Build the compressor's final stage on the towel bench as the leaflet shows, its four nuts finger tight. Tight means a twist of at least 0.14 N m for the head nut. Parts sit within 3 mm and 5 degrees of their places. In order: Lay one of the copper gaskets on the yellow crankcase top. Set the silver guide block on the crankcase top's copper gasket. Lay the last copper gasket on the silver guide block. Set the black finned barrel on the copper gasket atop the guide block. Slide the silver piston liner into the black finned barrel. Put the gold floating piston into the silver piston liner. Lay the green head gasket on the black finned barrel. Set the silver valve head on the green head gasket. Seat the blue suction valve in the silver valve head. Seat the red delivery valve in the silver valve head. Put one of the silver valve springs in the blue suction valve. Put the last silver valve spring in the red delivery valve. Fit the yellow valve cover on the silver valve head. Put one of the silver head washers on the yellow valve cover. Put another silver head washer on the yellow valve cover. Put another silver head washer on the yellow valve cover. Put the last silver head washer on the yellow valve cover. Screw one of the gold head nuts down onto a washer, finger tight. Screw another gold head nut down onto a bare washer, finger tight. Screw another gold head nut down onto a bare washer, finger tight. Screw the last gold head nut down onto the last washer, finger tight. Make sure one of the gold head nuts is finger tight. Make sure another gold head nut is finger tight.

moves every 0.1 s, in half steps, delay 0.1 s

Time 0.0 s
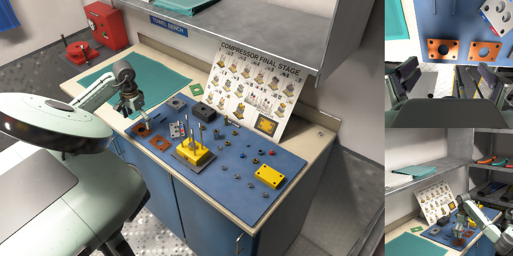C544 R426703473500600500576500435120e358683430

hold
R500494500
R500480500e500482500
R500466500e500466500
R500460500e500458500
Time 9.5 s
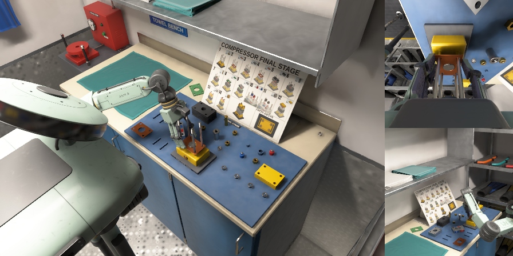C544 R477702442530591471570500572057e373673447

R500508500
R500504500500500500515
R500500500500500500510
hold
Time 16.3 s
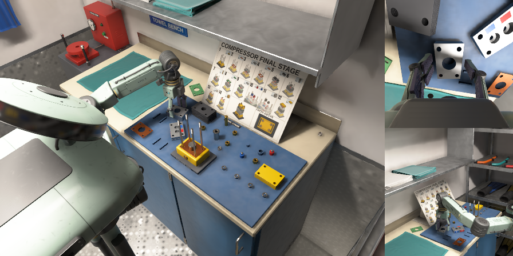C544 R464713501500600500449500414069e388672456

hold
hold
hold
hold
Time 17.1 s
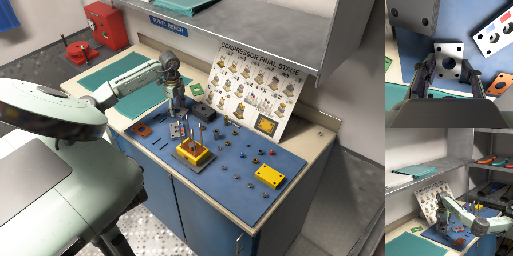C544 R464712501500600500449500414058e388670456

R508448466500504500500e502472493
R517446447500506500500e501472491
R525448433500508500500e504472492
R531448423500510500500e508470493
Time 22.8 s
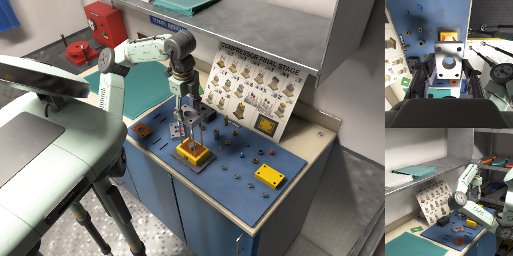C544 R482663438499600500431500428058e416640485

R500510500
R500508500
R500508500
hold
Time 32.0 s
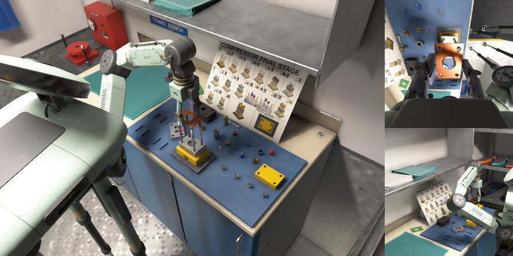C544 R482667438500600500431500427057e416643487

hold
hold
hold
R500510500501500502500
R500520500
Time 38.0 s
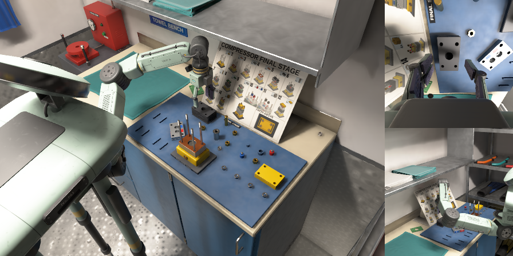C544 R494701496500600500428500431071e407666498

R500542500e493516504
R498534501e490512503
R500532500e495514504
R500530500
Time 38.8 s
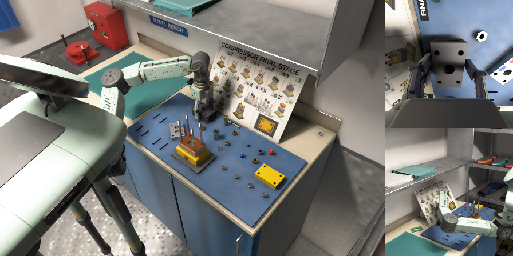C544 R494715496500600500428500431071e406672499

R500498500500500500477
hold
hold
hold
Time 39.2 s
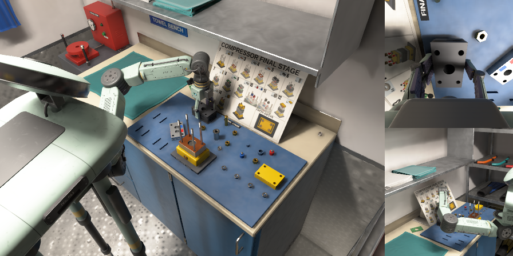C544 R494715496500600500428500431060e406672499

hold
hold
hold
hold
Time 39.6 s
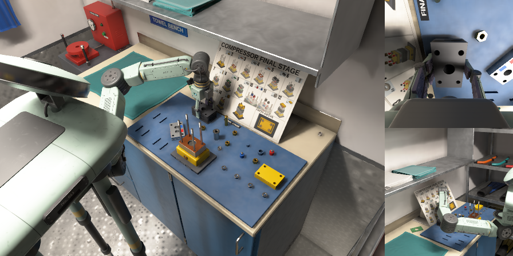C544 R494715496500600500428500431058e406672499

R498480494
R493458485500498500500
R484442463e489466491
R473436441500498500500e482462489
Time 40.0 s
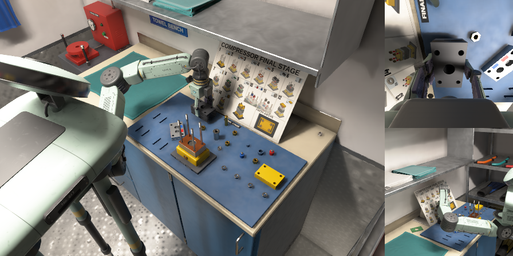C544 R492708492500600500429500430058e405668498

R468434430500496500500e481462487
R469434428500496500500e485460486
R476430430498496501500e495456483
R484422434498496501500e504452480
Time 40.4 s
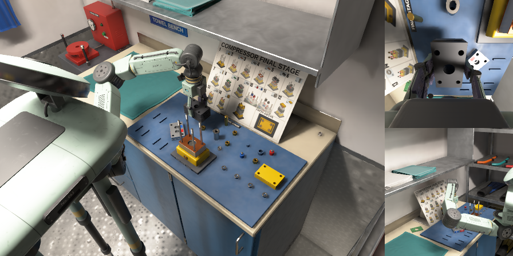C544 R486693477500600501431501428058e402659495

R495414443e516450478
R503410451498498501500e524446476
R508408451e530446474
R507414450500498500500e531448471
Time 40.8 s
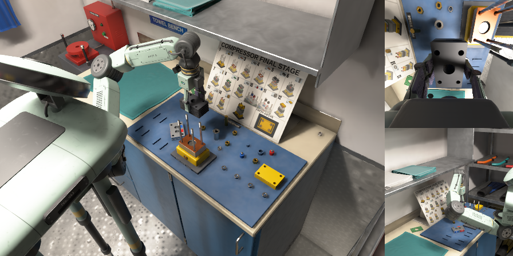C544 R486675465500600500432500427058e406647490

R504424438e526450469
R498444427e531472480
R489468418500502500500e534492494
R480490416
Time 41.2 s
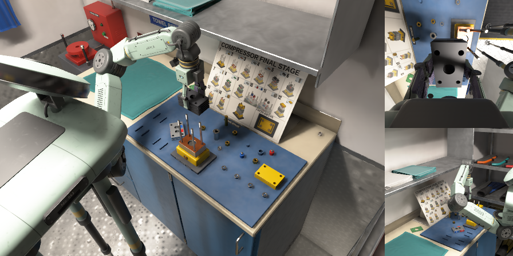C544 R486662450500600500432501427058e413641486

R479500427
R483504447498502501500e514500498
R489504472e514508504
hold
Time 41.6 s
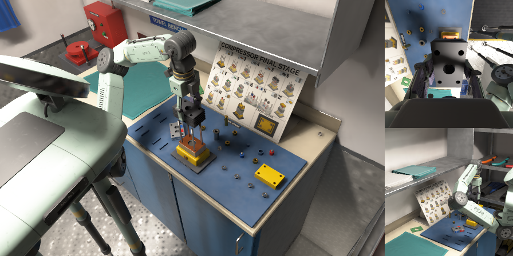C544 R482663438500600500431500428058e415640485

R500498500
hold
hold
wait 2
R500506500503500501500
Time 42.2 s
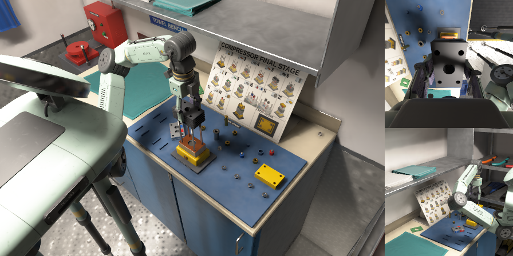C544 R482663438500600500431500427058e416640485

R500514500
R500514500
R500510500
R500510500
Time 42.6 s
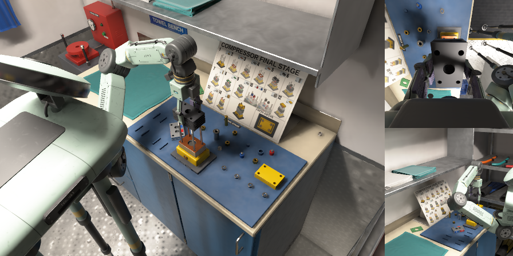C544 R482666438499600501431500427058e416641486

R500508500
hold
hold
R500498500
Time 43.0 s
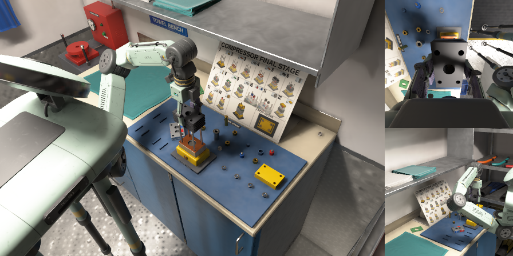C544 R482668438499600501431500428058e416642486

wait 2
R500518500
R500540500
R500550500e493518513
R500556500e493520513
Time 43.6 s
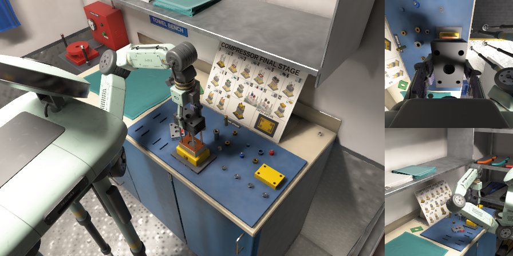C544 R482674438499600501431500428058e415645489

R500556500e495522512
R500556500e496522514
R500552500e497520511
R500546500e499518509
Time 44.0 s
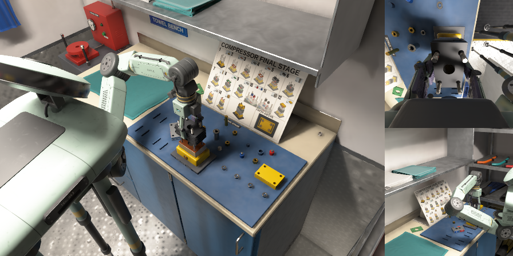C544 R482687438499600501431500428058e414650491

R500534500e498514507
R500518500e499508504
R500508500e501504502
R500504500500500500515
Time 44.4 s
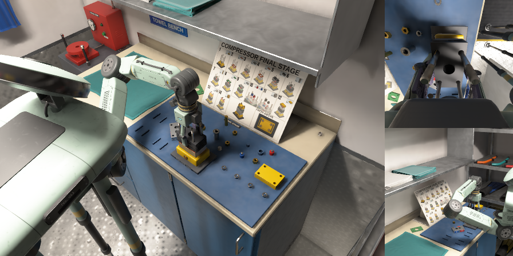C544 R482694438499600501431500427058e414652493

R500500500500500500510
hold
hold
hold
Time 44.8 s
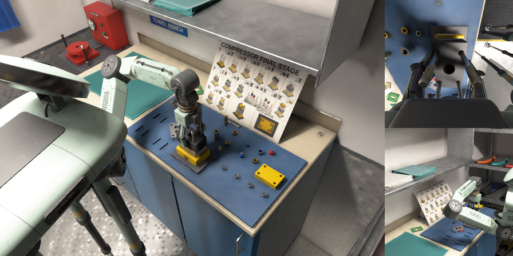C544 R482694438499600501431500427068e414652493

hold
R500472500
R500442500
R500420500e503466482
R500410500e503458476
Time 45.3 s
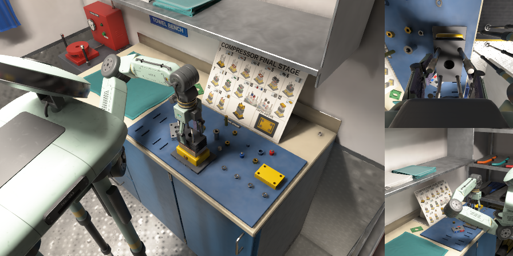C544 R482686438499600501431500427068e414648490

R503418501e506464479
R506436505e509474482
R521456521e513484490
R537470537500500500494e521494493
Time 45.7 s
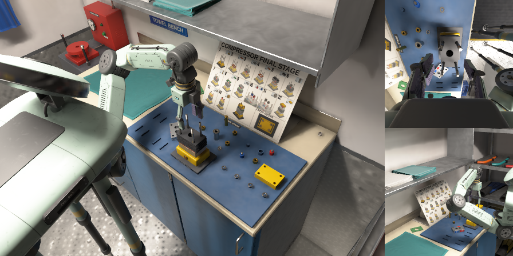C544 R483669439500600501431500428068e416642487

R552484553e529502497
R560502559500500500485e532510501
R553526550
R542548539502500499487
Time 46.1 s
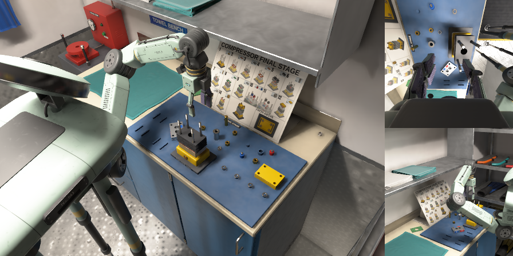C544 R495667450499600500431499427054e423644487

R530572528501500497500
R521590519501500497490e499542523
R521592519e498540521
R524586522499502498500e504542520
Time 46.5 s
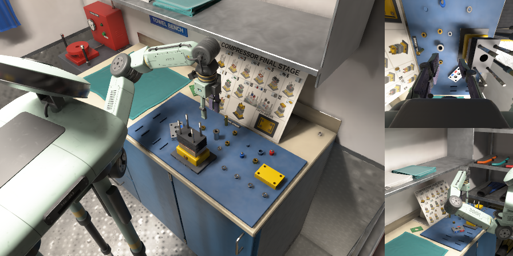C544 R501684456499600500431500427040e424653492

R526566521e507534515
R521544521
R512522513
hold
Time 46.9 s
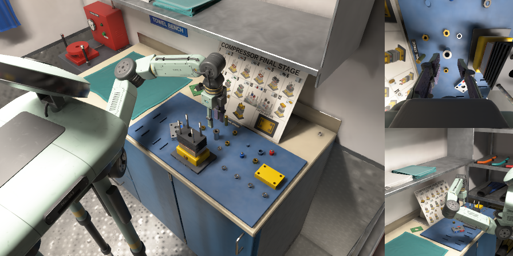C544 R506697460500600500431499428040e425659494

R500500500
hold
hold
hold
hold
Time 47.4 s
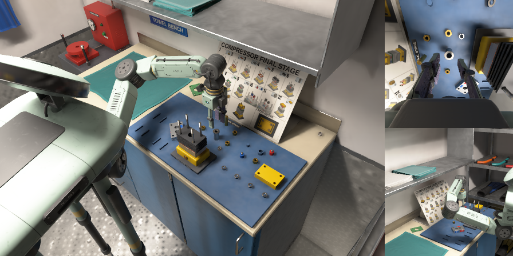C544 R506697461500600500431500428040e425659494

R499528498
R499554498
R500554500
R500540500e497514505
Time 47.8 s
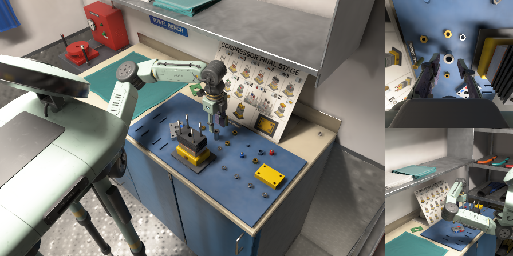C544 R506706460500600500431500428040e425664496

R500520500
hold
R500500500
R500500500500500500478
hold
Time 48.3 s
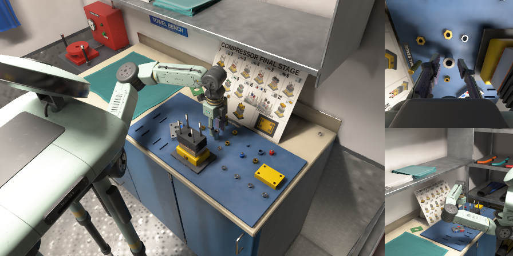C544 R506708460500600500431500428040e425664496

hold
hold
hold
hold
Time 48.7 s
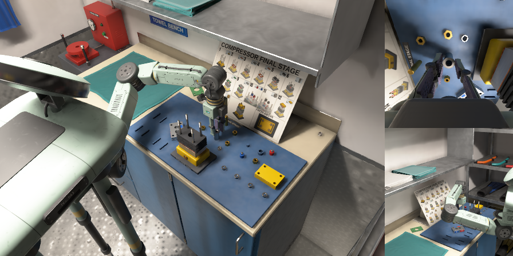C544 R506708460500600500431500428027e425664496

hold
hold
R497468497
R491434492
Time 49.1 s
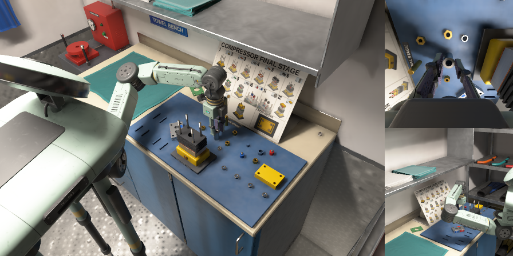C544 R506706460500600500431500428026e425663496

R481410485e493454483
R472400477e490446480
R469398474e491448478
R469396474e490448476
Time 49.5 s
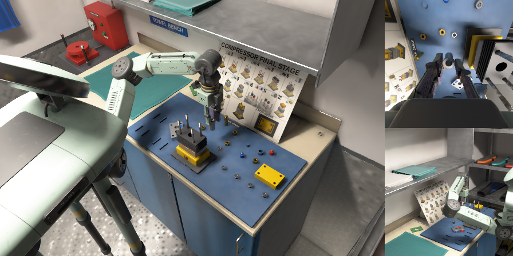C544 R500684456501600500431501428026e422653492

R464406471
R458414465
R448440447501498502500
R446470433e478470484
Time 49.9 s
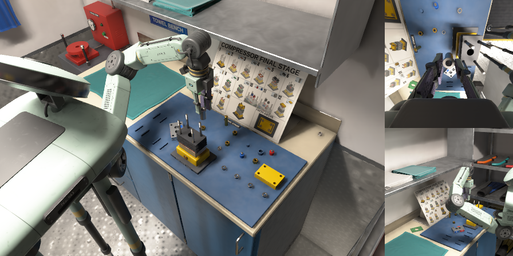C544 R491667447500600500431501428026e420644487

R456490432e483476486
R472500444e505494496
R488504468e513506502
hold
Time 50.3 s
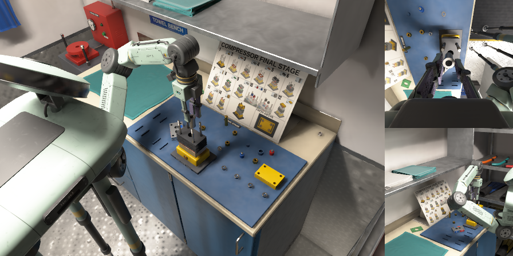C544 R484665436500600501431501427026e419641486

hold
hold
R500500500
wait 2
R492506509
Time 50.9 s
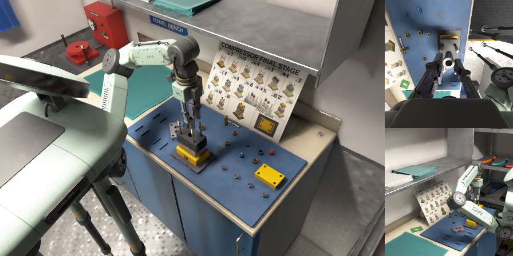C544 R484666435500600500431500427026e419641486

R486516515
R489528512
R497538503
R500538500
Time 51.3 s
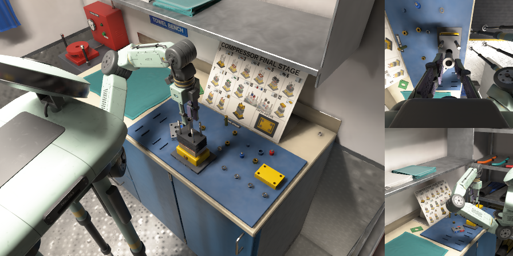C544 R482672438500600500431500427026e417646489

R500532500
R500522500
R500514500
R500510500
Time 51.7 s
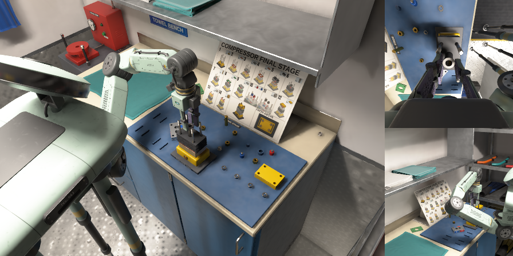C544 R482677438500600500431500427026e417648490

R498508501
R500504500
R500502500
hold
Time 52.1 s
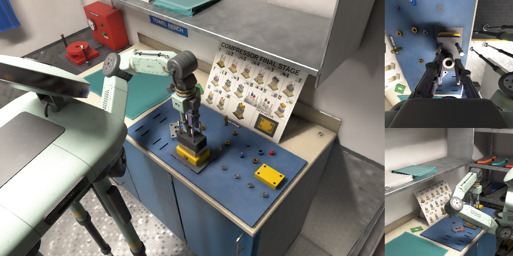C544 R482678438500600500431500427026e416649490

hold
hold
R500514500e496500501
R500528500e495506504
R500532500
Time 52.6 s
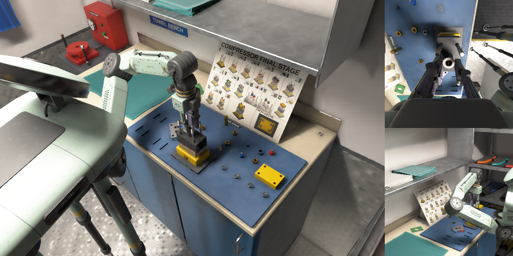C544 R482680438500600500431500427026e416649491

R500528500
R500518500
R499512498
R500506500
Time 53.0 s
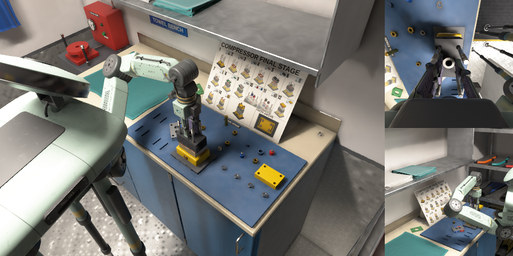C544 R482686438500600500431500427026e416652492

R500502500500500500515
R500500500500500500507
hold
R500500500
